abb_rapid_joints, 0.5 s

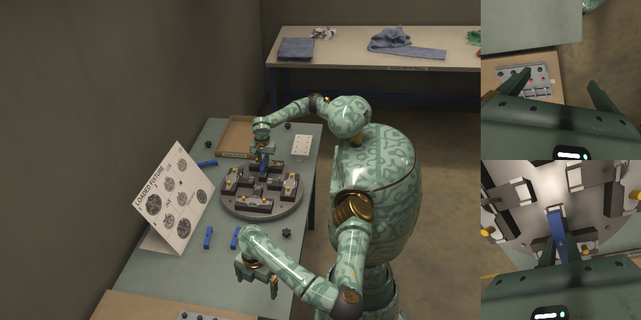R joints 88 57 -84 106 -132 108 -76, 478 -292 928, 0 -1 -100, 100 0 0, 20. L joints 132 94 -107 121 -133 133 -131, 341 451 1045, 0 0 -100, -94 34 0, 110. Torso joints 302. Base. Camera 105 1190 2126, 25 -76 -61, -97 -24 -9
T_ROB_R: MoveAbsJ [88.0,56.8,-84.3,106.0,-131.8,108.1,-75.5], vmax, fine, tool0;
T_ROB_R: g_MoveTo 19.8;
T_ROB_L: MoveAbsJ [132.2,94.5,-107.3,121.3,-132.6,132.8,-131.0], vmax, fine, tool0;
T_ROB_L: g_MoveTo 110.0;
Set_torso [301.6];
Set_base [0.0,0.0,0.0];

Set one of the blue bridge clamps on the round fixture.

T_ROB_R: MoveAbsJ [86.6,56.7,-84.4,105.8,-132.2,106.6,-74.9], vmax, fine, tool0;
T_ROB_R: g_MoveTo 0.0;
